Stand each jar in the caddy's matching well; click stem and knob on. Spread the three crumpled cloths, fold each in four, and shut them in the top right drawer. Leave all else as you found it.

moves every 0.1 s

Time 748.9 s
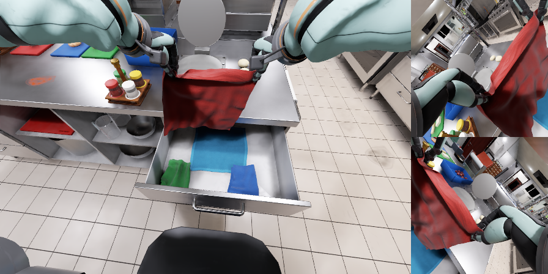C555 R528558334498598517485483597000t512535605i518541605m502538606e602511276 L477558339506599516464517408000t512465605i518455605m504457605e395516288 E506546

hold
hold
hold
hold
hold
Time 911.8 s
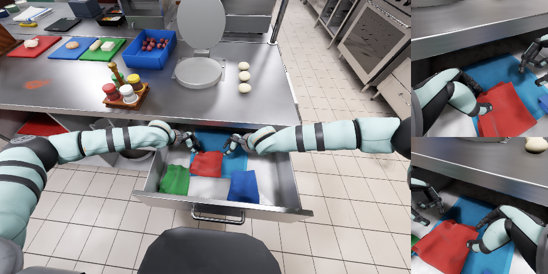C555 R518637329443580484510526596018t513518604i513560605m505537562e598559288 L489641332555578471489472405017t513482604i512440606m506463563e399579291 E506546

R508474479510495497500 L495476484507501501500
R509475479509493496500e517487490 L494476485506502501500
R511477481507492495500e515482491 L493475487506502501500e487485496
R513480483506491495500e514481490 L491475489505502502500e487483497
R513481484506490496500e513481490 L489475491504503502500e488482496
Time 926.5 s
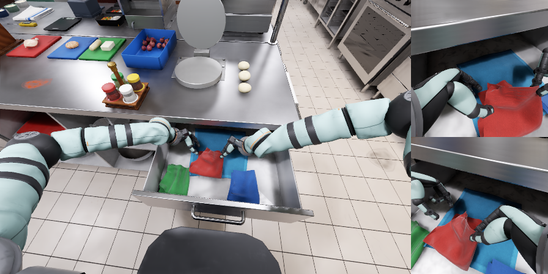C555 R514639324440576476511537592000t513532606i514543606m505538553e589550293 L488643334556574464490463408025t513486604i512435606m506463563e401578292 E506546

R499477487 L495479492
R500476488501500501500 L495478492499501499500
R501475490 L495478492
R501474493501500502500 L495478493499501499500
R501474494502501503500e508483494 L495477494499500498500e492483499
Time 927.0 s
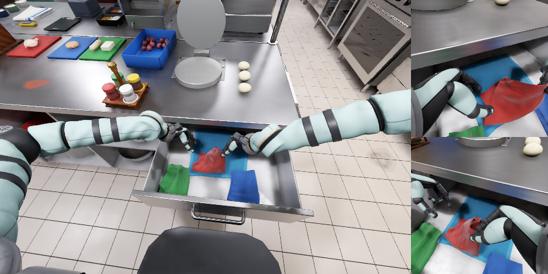C555 R514628320438575478510536593000t513532606i514543606m505538553e595542290 L485633331557573463488462408025t513487604i512435606m506463563e395571291 E506546

R502473496502501503500e507483494 L495477495499500498500
R503473498502501503500 L495478495499501498500
R503473499502501503500 L496477495498501497500
R503473500502501503500 L496477496498500497500
R503474500502500503500 L495477497499500497500
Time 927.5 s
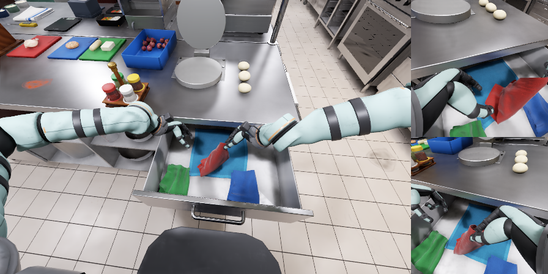C555 R515614320434573482511533594000t513532606i514543606m505538553e600534286 L483621329560570461487461409025t513487604i512435606m506463563e390563289 E506546

R503474500503500503500 L496477497499501496500
R503473500503501503500 L497477498498501496500
R504473500502501504500e507484490 L497477499497501496500
R505474501502501504500e506485490 L498477500497501494500
R505474502503501504500e506487489 L499476501497501493500
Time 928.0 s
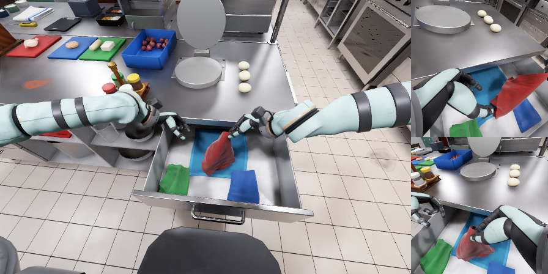C555 R517600320429569487510529595000t513532606i514543606m505538553e605526280 L481609328565563458482459411025t513487604i512435606m506463563e386556287 E506546

R505474501503501504500 L500477502497501493500
R505474501502501504500 L501477504497501493500
R505474502502501504500 L501478505496501492500
R505474502503501504500 L501478506496501492500
R505474501503501504500 L502478506496501492500
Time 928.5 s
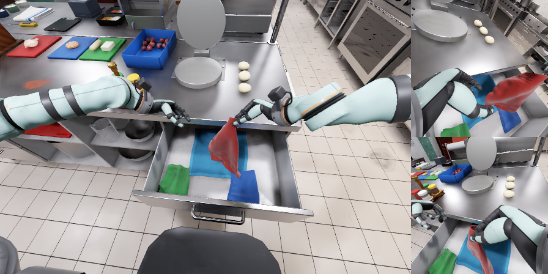C555 R520584322423564492510524596000t513532606i514543606m505538553e609519273 L481595331573549452473456414025t513487604i512435606m506463563e385555286 E506546

R505474501502501504500 L502478505496501491500
R505474501502501504500 L502479505496501491500
R505474501503501503500 L502479506497501492500
R505474501503501504500 L502478506497501492500
R505474502502501504500e501485488 L502478505496501491500
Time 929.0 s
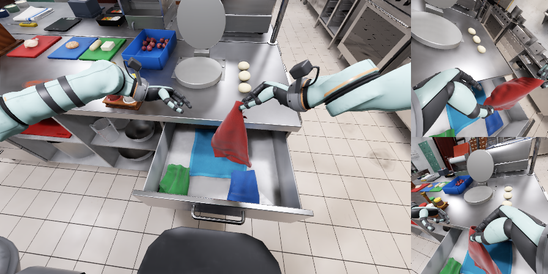C555 R522570324419558496510521597000t513532606i514543605m505538553e613513266 L483584335578533447464455418025t513487604i512435606m506463563e386557287 E506546

R505474502502501504500e499483488 L502478505496501491500
R505474501503500504500e500487488 L501479505496501492500
R505477501502500503500 L501481505497501493500
R504480501502501503500 L502483504497500494500
R502485500 L502488502498500495500e505509503
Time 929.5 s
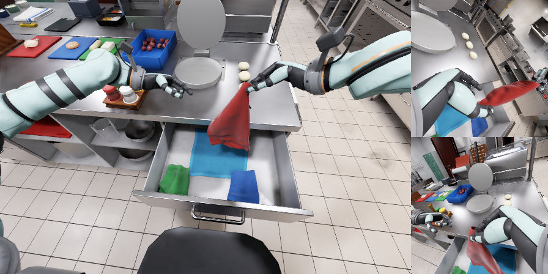C555 R525559325415553499510518598000t513532606i514543605m505538553e613506259 L483574338581519445457455422025t513487604i512435606m506463563e388559288 E506546

R501491499501500501500 L501492501499500497500e504510502
R500495499
L500498499
hold
hold
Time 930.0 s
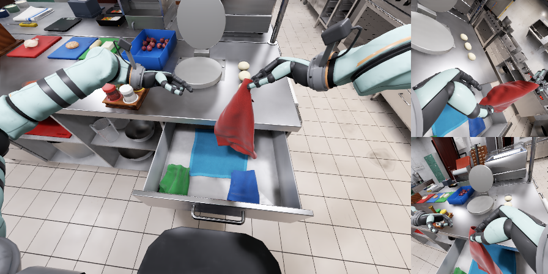C555 R525557325415553500510517598000t513532606i514543605m505538553e612505257 L484572338581517444456455422025t513487604i512435606m506463563e388561289 E506546

hold
hold
hold
hold
hold
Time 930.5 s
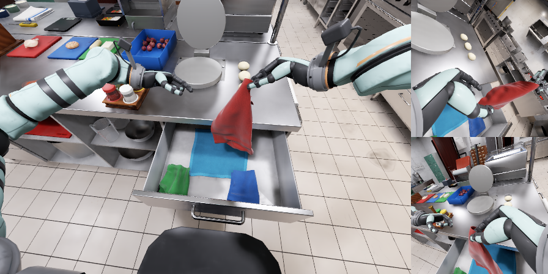C555 R525557325415553500510517598000t513532606i514543605m505538553e612505258 L484572338581517444456455422025t513487604i512435606m506463563e388561289 E506546

hold
hold
hold
hold
hold
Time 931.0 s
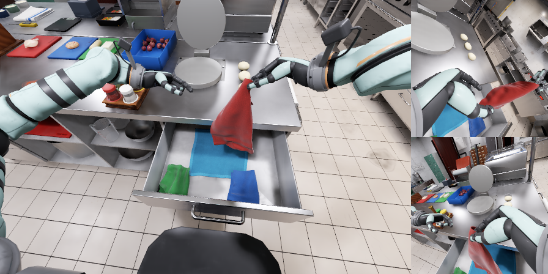C555 R525557325415553500510517598000t513532606i514543605m505538553e612505258 L484572338581517444456455422025t513487604i512435606m506463563e388561288 E506546

hold
hold
hold
hold
hold
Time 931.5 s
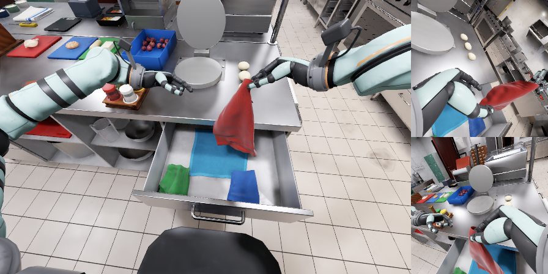C555 R525557325415553500510517598000t513532606i514543605m505538553e612505258 L484572338581517444456455422025t513487604i512435606m506463563e388561289 E506546

hold
hold
hold
hold
hold
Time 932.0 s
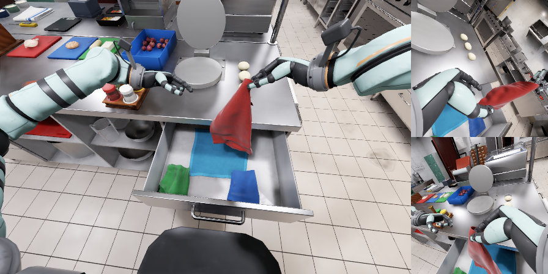C555 R525557325415553500510517598000t513532606i514543605m505538553e612505258 L484572338581517444456455422025t513487604i512435606m506463563e388561289 E506546

hold
hold
hold
hold
hold
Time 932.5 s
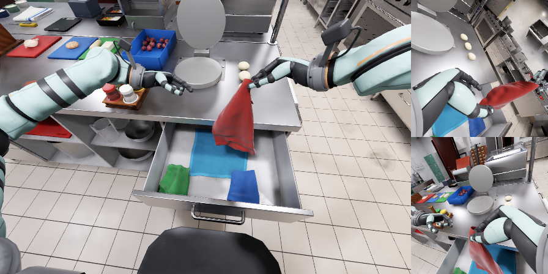C555 R525557325415553500510517598000t513532606i514543605m505538553e612505258 L484572338581517444456455422025t513487604i512435606m506463563e388561289 E506546

hold
hold
hold
hold
hold
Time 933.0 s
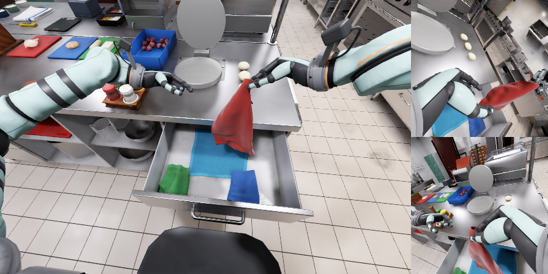C555 R525557325415553500510517598000t513532606i514543605m505538553e612505258 L484572338581517444456455422025t513487604i512435606m506463563e388561289 E506546

hold
hold
hold
hold
hold
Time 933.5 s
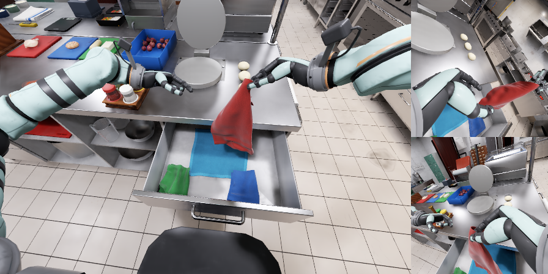C555 R525557325415553500510517598000t513532606i514543605m505538553e612505258 L484572338581517444456455422025t513487604i512435606m506463563e388561289 E506546

hold
hold
hold
hold
hold
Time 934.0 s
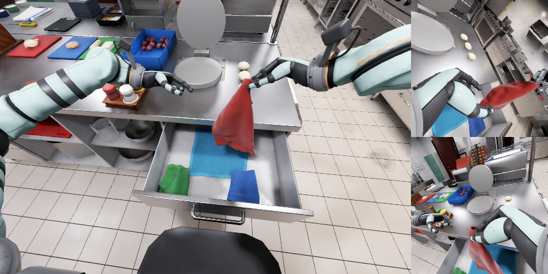C555 R525557325415553500510517598000t513532606i514543605m505538553e612505258 L484572338581517444456455422025t513487604i512435606m506463563e388561289 E506546

hold
hold
hold
hold
hold
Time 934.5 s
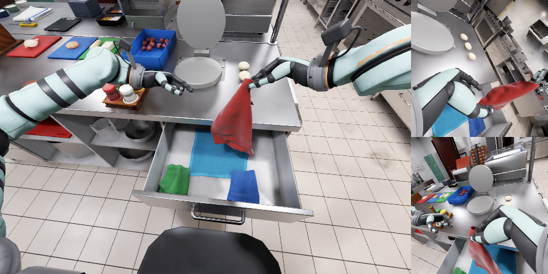C555 R525557325415553500510517598000t513532606i514543605m505538553e612505258 L484572338581517444456455422025t513487604i512435606m506463563e388561289 E506546

hold
hold
hold
hold
hold
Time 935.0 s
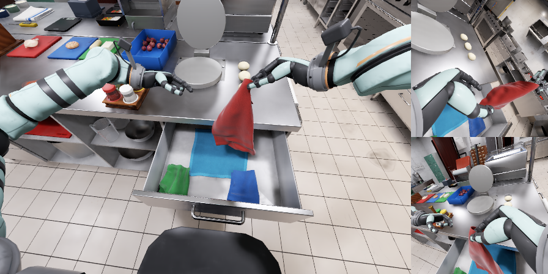C555 R525557325415553500510517598000t513532606i514543605m505538553e612505258 L484572338581517444456455422025t513487604i512435606m506463563e388561289 E506546

hold
hold
hold
hold
hold
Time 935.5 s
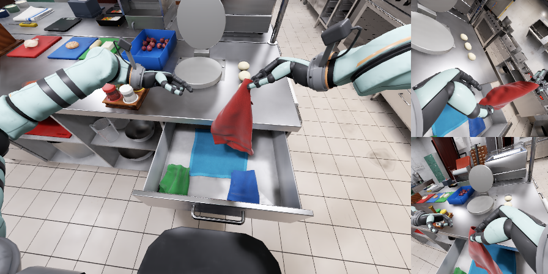C555 R525557325415553500510517598000t513532606i514543605m505538553e612505258 L484572338581517444456455422025t513487604i512435606m506463563e388561289 E506546

hold
hold
hold
hold
hold
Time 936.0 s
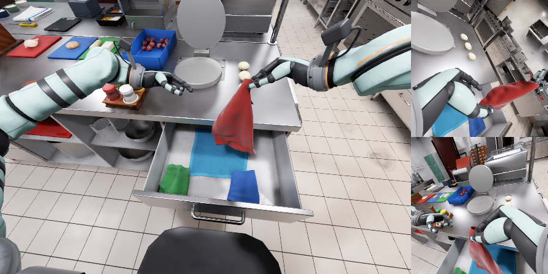C555 R525557325415553500510517598000t513532606i514543605m505538553e612505258 L484572338581517444456455422025t513487604i512435606m506463563e388561289 E506546

hold
hold
hold
hold
hold
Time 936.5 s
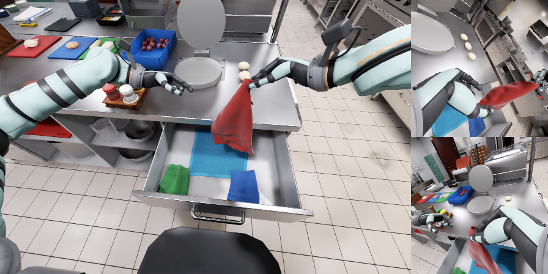C555 R525557325415553500510517598000t513532606i514543605m505538553e612505258 L484572338581517444456455422025t513487604i512435606m506463563e388561289 E506546

hold
hold
hold
hold
R500499499500500499500
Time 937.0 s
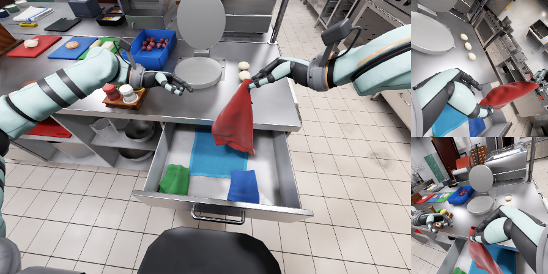C555 R525557325415553500510517598000t513532606i514543605m505538553e612505258 L484572338581517444456455422025t513487604i512435606m506463563e388561289 E506546

R500498499501500497500
R499498500502498495500
R499498500503497492500
R498497500503497490500e486485502
R497497500504497489500
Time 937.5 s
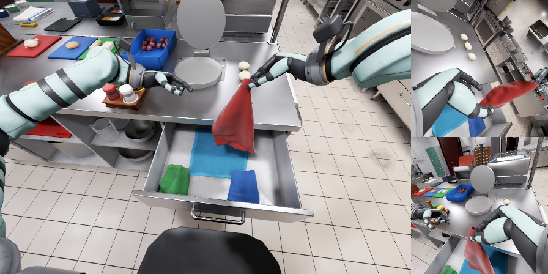C555 R525557326422562499508512599000t512532606i514543605m505538553e608499257 L484572338581517444456455422025t513487604i512435606m506463563e388561288 E506546

R497497500504496488500e490491504
R498498500504496488500e492495505
R498498500504496488500e494498506
R498498500504496488500e494499507
R498497500504496488500
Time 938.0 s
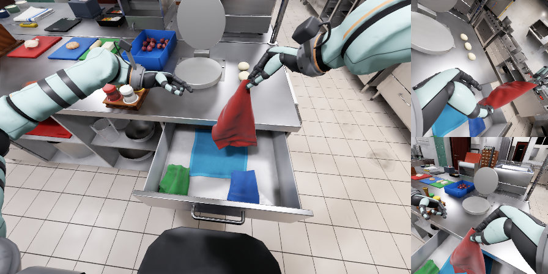C555 R524557327440580499502503600000t512532606i514543605m505538553e604496260 L484573338581517444456455422025t513487604i512435606m506463563e388561289 E506546

R497497500504496488500
R497498500504496488500
R497498500504496489500
R498498500504496489500
R498498500504496488500
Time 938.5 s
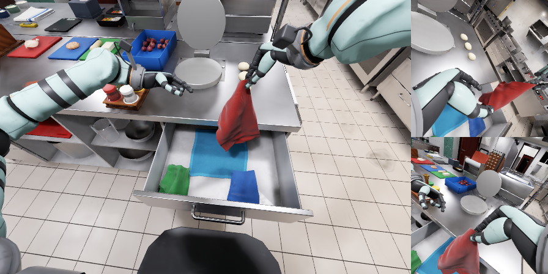C555 R523557328457590501495497600000t512532606i514543605m505538553e598492261 L484573338581517444456455422025t513487604i512435606m506463563e388561289 E506546

R498498499504496488500e490497506
R497498499504496489500e493501507
R498498500503497490500
R499498500503497491500
R499498499502498493500
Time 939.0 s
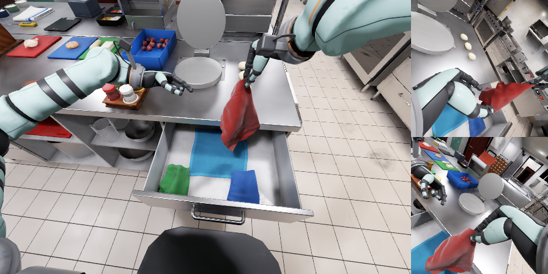C555 R522557328478597505486492599000t512532606i514543605m505538553e593489263 L484572338581517444456455422025t513487604i512435606m506463563e388561288 E506546

R500499499501499496500
R500499499
hold
hold
hold
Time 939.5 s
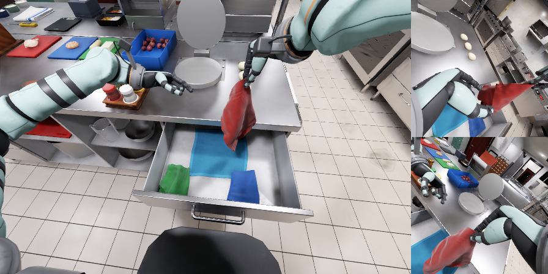C555 R522557328480598505485492599000t512532606i514543605m505538553e592489263 L484572338581517444456455422025t513487604i512435606m506463563e388561288 E506546

hold
hold
hold
hold
hold
